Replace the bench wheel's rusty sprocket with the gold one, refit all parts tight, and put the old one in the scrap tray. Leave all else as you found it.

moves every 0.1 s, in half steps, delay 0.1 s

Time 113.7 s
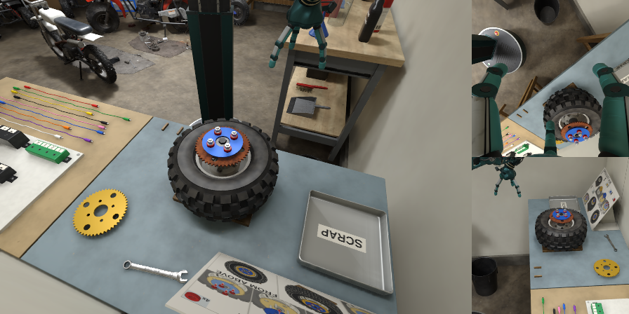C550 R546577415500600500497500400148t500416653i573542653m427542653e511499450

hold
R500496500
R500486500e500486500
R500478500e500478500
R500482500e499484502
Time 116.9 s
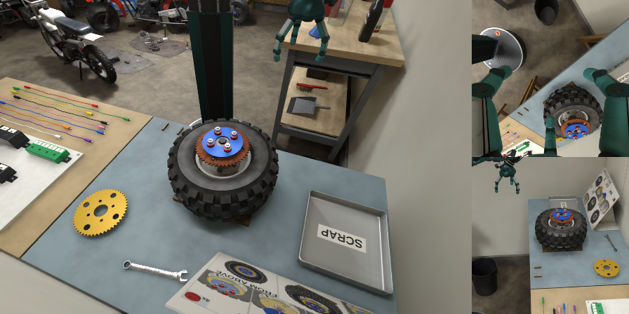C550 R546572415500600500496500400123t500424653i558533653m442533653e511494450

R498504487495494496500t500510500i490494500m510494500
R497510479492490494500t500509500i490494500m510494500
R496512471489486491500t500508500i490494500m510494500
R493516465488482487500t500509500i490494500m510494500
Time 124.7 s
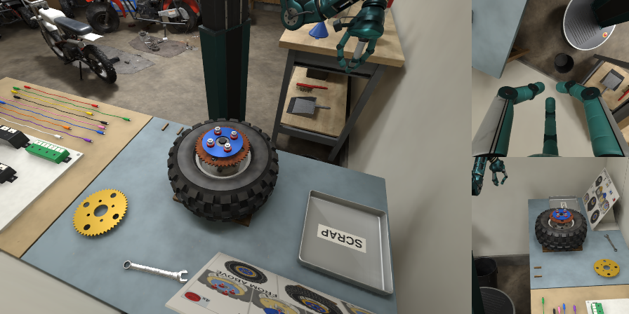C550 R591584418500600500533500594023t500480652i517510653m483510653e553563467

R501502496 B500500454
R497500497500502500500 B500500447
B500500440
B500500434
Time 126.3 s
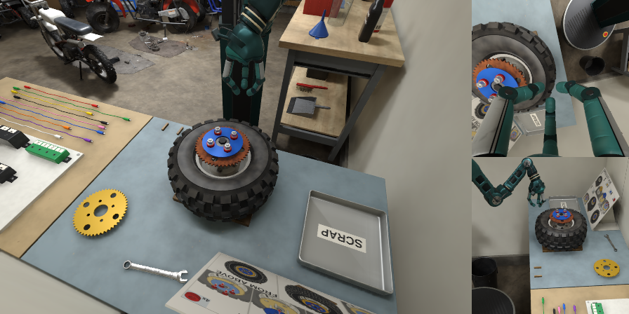C550 R503585385500600500592500539023t500480652i517510653m483510653e513563446

R502500501 B500500452
B500500460
R503500500 B500500468
B500500477
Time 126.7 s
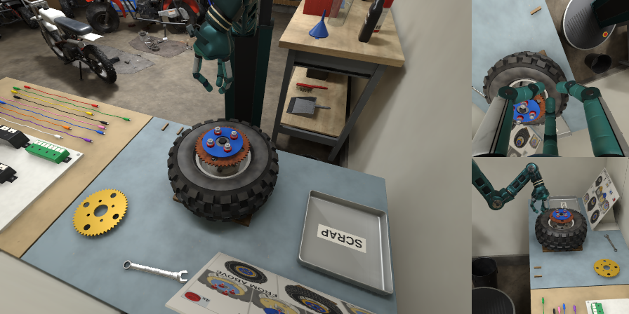C550 R485585387500600500597500524023t500480652i517510653m483510653e505563447

B500500486
R503500500
hold
hold
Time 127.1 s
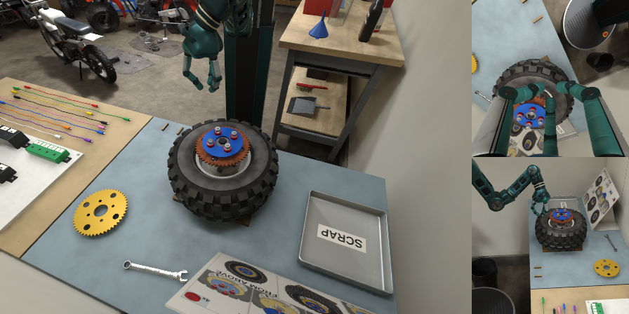C550 R480585389500600500598500520023t500480652i517510653m483510653e502563447

hold
hold
R500500497
R502500488500502500500
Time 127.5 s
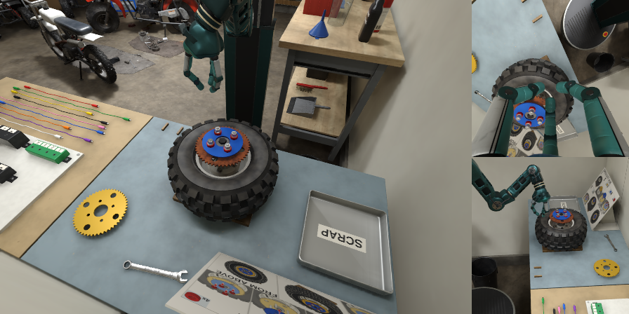C550 R480585389500600500598500520023t500480652i517510653m483510653e502563447

R507500477
R512500461500506500500
R515500445500508500500
R517500431500508500500
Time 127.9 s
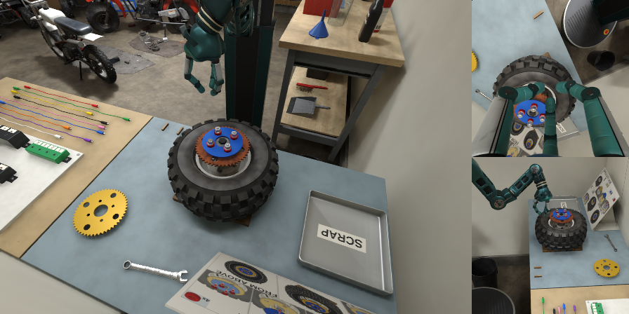C550 R482585383500600500598500518023t500480652i517510653m483510653e503561443

R520500425500510500500
R518498429500510500500
R515498442497508500500
R510498461
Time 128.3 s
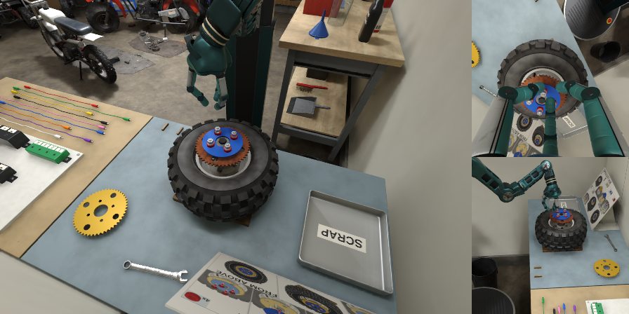C550 R486585368500600501599500511023t500480652i517510653m483510653e505553430

R507498477498502499500
R502500488500502500500
R501500496
hold
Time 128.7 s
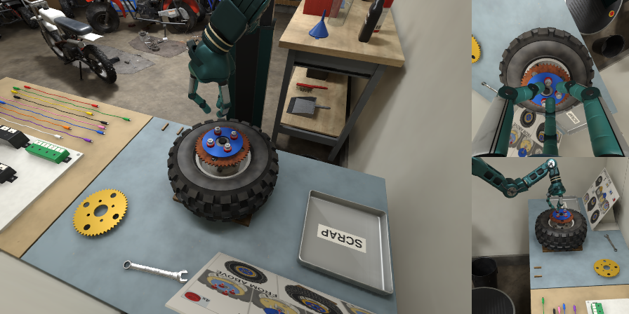C550 R487585362500600500600500508023t500480652i517510653m483510653e505549425

R501500498
hold
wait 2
R498500499500504500500
R498504496500510500500
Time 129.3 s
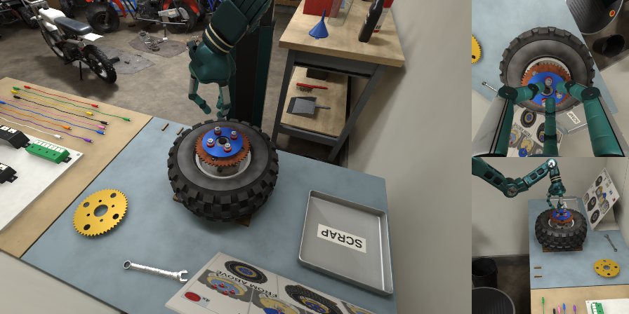C550 R488585361500600500600500508023t500480652i517510653m483510653e505549425

R499506492500518500500
R500508487500524500500
R500510484500528500500
R499510483500530500500
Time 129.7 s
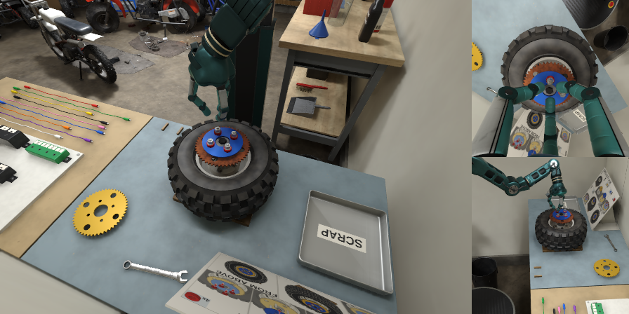C550 R487586359500600500600500495023t500480652i517510653m483510653e505546422

R499510483500528500500
R500508487500524500500
R499506492500518500500
R500504494500512500500
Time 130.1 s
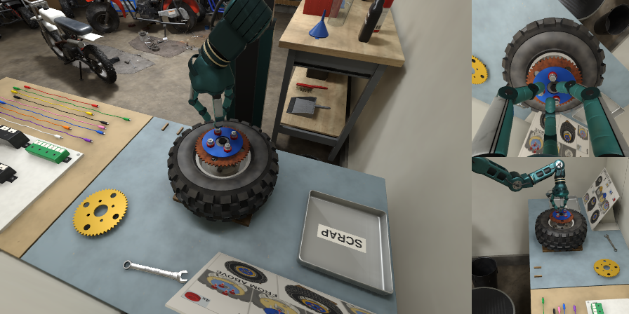C550 R487588356500600501597500474023t500480652i517510653m483510653e505540417

hold
R501500498498502499500
hold
hold
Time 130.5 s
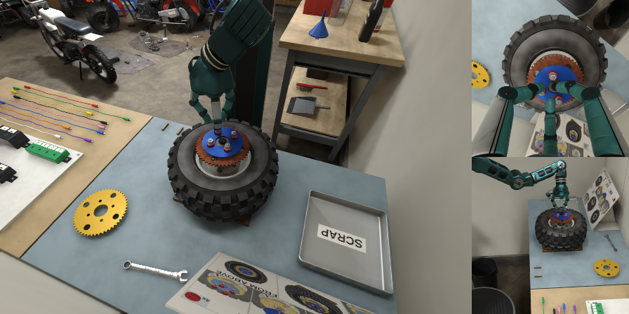C550 R487589355500600500595500469023t500480652i517510653m483510653e505539415

hold
B495500500
B489500500
B490500500
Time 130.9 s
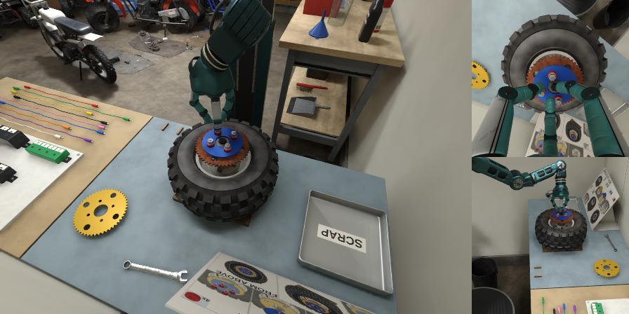C550 R488589356501600500595500469023t500480652i517510653m483510653e505539416

hold
hold
hold
R497504492502500501500
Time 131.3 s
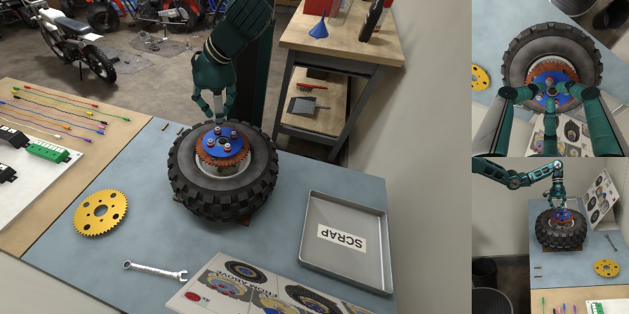C550 R488588359500600500595499469023t500480652i517510653m483510653e506539419

hold
R502498504
hold
hold
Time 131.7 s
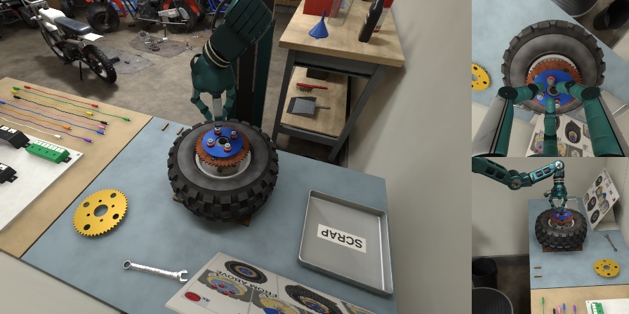C550 R488589358500600500595500469023t500480652i517510653m483510653e506538418

hold
hold
hold
hold
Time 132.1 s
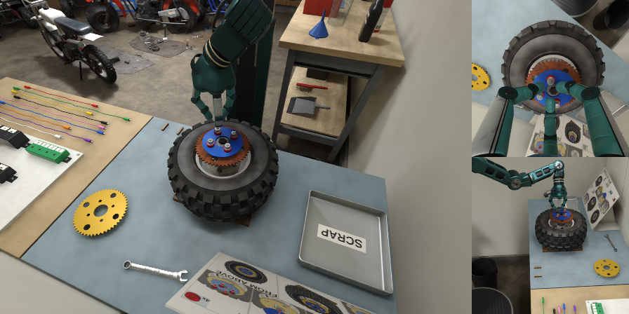C550 R488589358500600500595500469023t500480652i517510653m483510653e506539418

hold
hold
R500510500
R500524500500498500500
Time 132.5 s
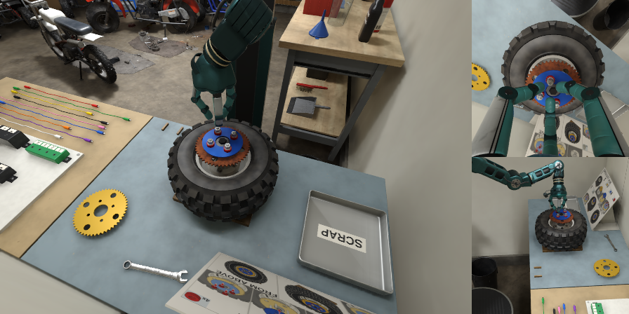C550 R488589358500600500595500469023t500480652i517510653m483510653e506539418

R500532500
R502534501500496500500
R500528503
R500520503
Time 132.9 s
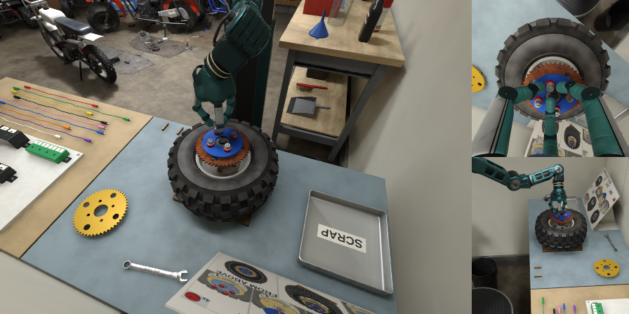C550 R488596359500600500596500471023t500480652i517510653m483510653e506539419

R499512502
R500506500
hold
hold
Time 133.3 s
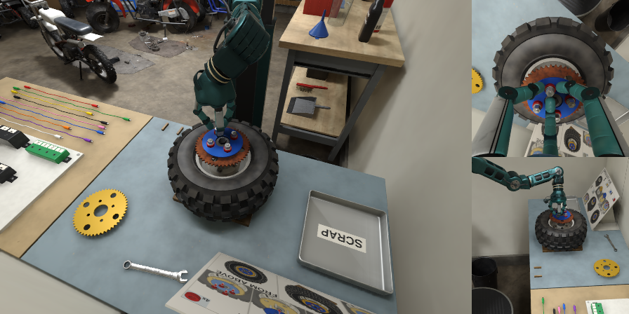C550 R488598359500600500596500471023t500480652i517510653m483510653e506540420

R500500500
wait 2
R500500500500498500500t500502500i497499500m503499500
R500500500500496500500t500504500i496497500m504497500
R500500500500494500500t500504500m505497500
R500500500500494500500t500504500i495497500m505497500
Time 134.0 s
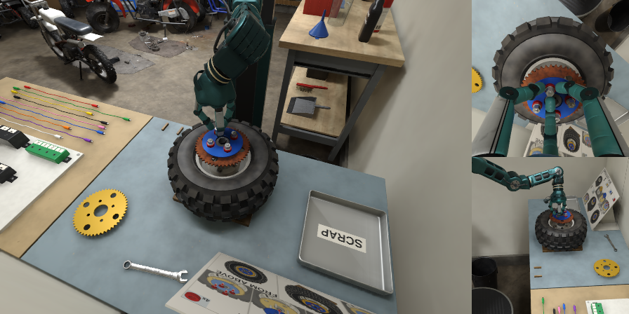C550 R488598359500600500596500472019t500482652i515509653m485509653e506540420

R499500502500496500500t500504500i495497500m505497500
R499500502500494500500t500504501i495497500m501499500
R500500500500488500500t500501500i499499499m502499499
R500502500500476500500t500506496i490494494m512493493
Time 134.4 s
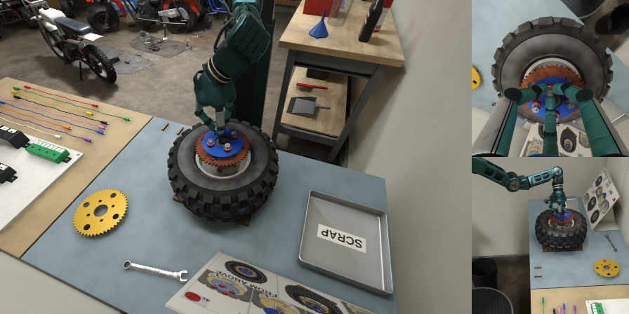C550 R488598359500600500597500477011t500486653i511506653m488507654e506541421

R500502500500444500500t500512492i483490488m519489488
R500500500500412500500t500513493i482490489m519489488
R499500502500398500500t500513493i482490488m519489488
R499500502498396499500t500515492i480489486m520488486
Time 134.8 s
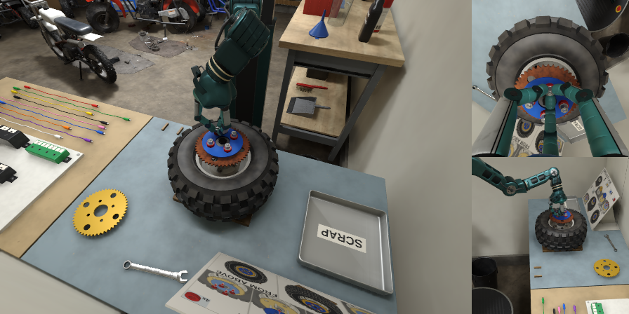C550 R488599359500600501598500518008t500487652i510506652m490506652e506548427

R499500502498396499500t500517491i478487485m523487485
R500500500500400500500t500517490i477487484m524486483
R500498500500424500500
R500498500498450499500t500517490
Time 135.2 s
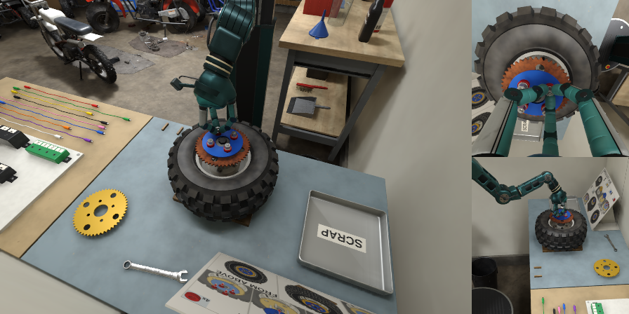C550 R488599359500600501557499582007t500488651i510506652m490506652e503556437

R500500500498472499500t500515492i480488486m521488486
R500500500500486500500t500512494i484491489m517490489
R500498500500494500500
hold
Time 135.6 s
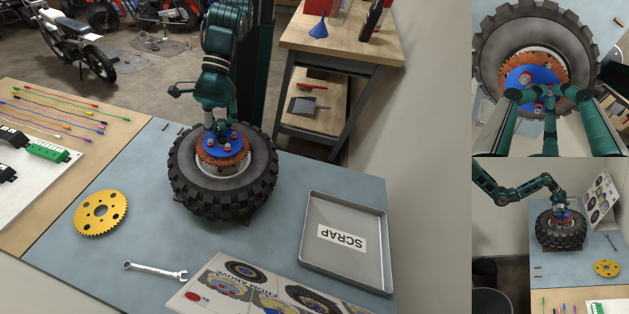C550 R488598359500600500534500594007t500487652i510506652m490506652e501557439

hold
hold
hold
R500500500500504500500t500506497i491495495m509495495
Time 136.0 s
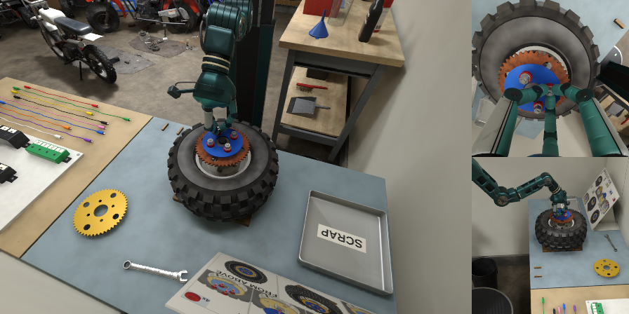C550 R488598359500600500534500594008t500487652i510506652m490506652e501557439

R500498500500510500500t500501500i499500500m501500500
R500498500500520500500t500499500i501500500m499500500
R500500500500536500500t500498500i501501500m499501500
R502500501500566500500t500498499i501501499m499501499
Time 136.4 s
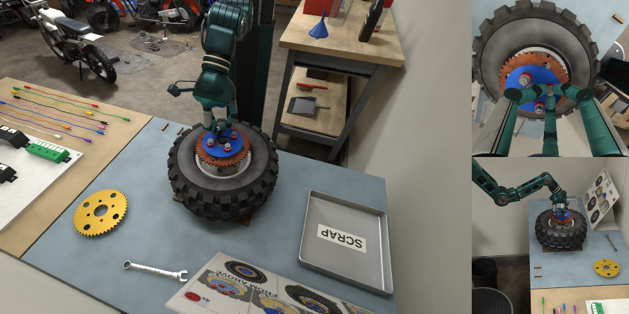C550 R488598359500600500541500591011t500486652i511507653m488507653e502557438

R502500501502592501500t500497499i502501499m498501499
R500502500502604501500t500495500i505503500m495503500
R501500498500608500500t500495501m495503500
R501500498500608500500t500498501m497502500
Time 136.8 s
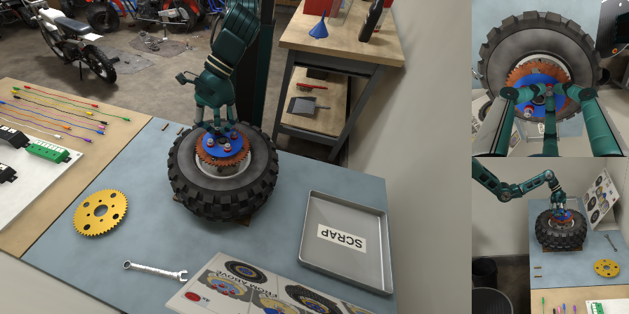C550 R488598359501600500587499549017t500482651i514508652m486508652e505553432

R500500497502606501500
R498498499502606501500
R500498500502602501500
R500498500502578501500
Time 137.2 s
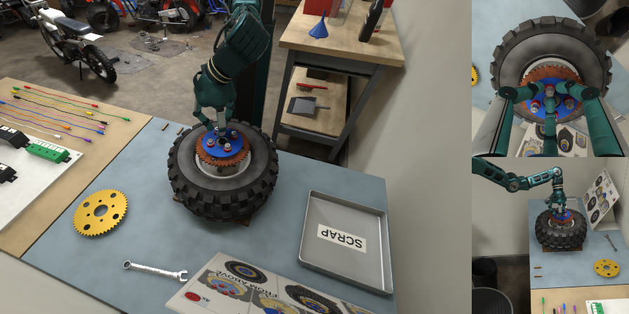C550 R488598359501600500595499470023t500480652i517510652m483510652e506540420

R499498502500550500500
R499500502500528500500
R500500500500514500500
hold
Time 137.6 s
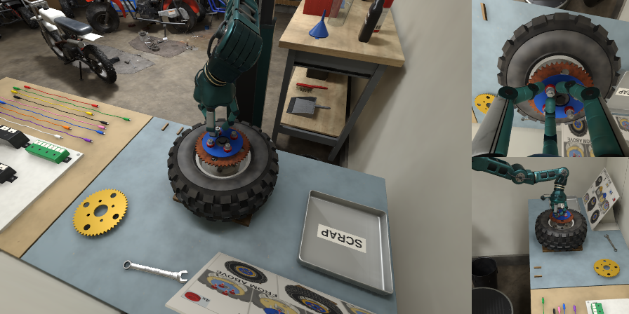C550 R488598359500600500574500432023t500480652i517510652m483510652e504529412

hold
R500500500500498500500t500503500i498499500m502499500
R500500500500496500500t500505500i496498500m504498500
R500500500500494500500t500505500
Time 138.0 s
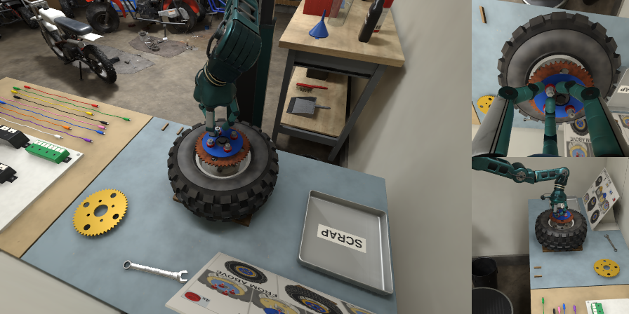C550 R488598359500600500572500431022t500481652i517510652m483510652e504528411

R500500500500494500500t500505500i496498500m504498500
Rt500505500i496498500m504498500
R500500500500494500500t500505500i496498500m504498500
R500500500500486500500t500501499i499499499m501499499
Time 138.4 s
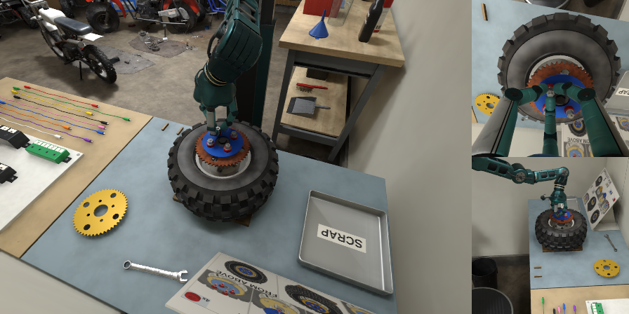C550 R488598359500600500575500434012t500487653i512507653m487508653e504529412

R500500500500474500500t500507496i490494494m510494494
R501502498500442500500t500515492i481489488m519489488
R501500498500408500500t500519489i476486483m524486483
R502500501498394499500i478487484m522487485
